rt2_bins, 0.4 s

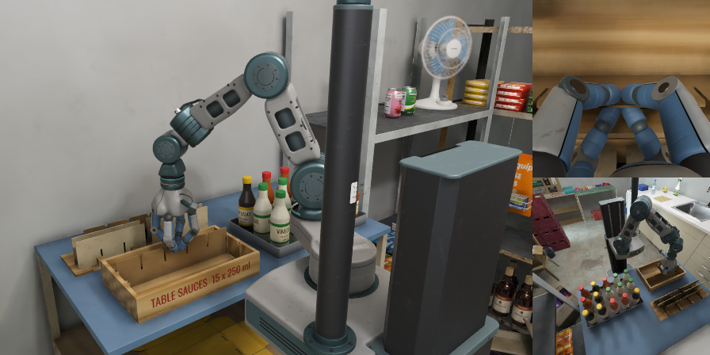R 464 180 86, 2 1 -100, 70 71 2, 8, tips 0 -13 156, 13 0 157, 0 14 157, -14 0 157. Base. Camera -469 641 613, 73 -60 -32, -63 -78 1

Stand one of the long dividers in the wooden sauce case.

0 128 128 128 128 128 128 212 128 121 129 134 128 129 128 134 129 122 128 129 128 128 128
